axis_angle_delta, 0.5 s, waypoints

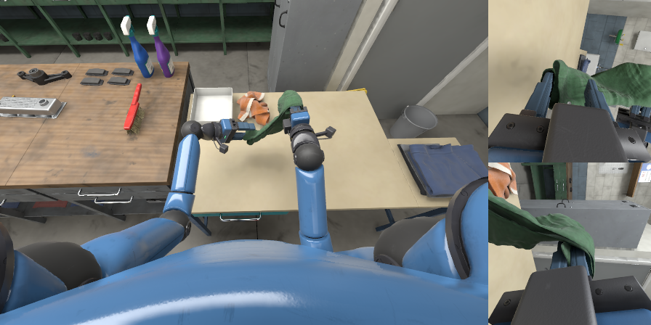R 566 -198 1121, 99 -2 -13, 13 17 98, 8. L 576 -52 978, 22 -91 -36, -1 -37 93, 52. Base. Camera 95 -4 1596, 48 -3 -88, -6 -100 0

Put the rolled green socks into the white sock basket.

right rotation: 0.97 0.06 -0.24 0.1; gripper: 0.5
left position: 1.3 8.2 4.8; rotation: 0.86 -0.24 0.46 14.8; gripper: 7.3
base: 0.0 0.0 0.0
